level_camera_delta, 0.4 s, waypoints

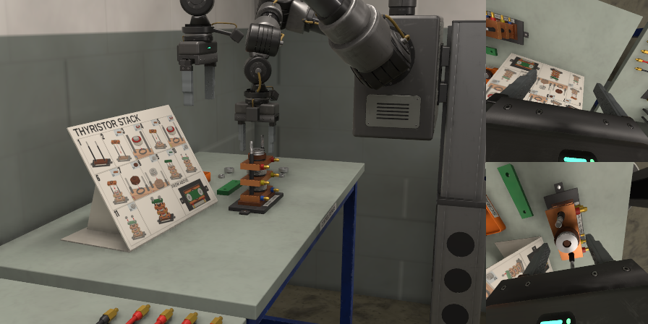R 36 329 1647, 0 100 0, 94 0 -34, 70. L -96 160 1365, 0 100 0, -32 0 -95, 110. Base. Camera 487, 0 22 98, 100 0 0

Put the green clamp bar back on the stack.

R489432522500500500500 L500500500 B500500500
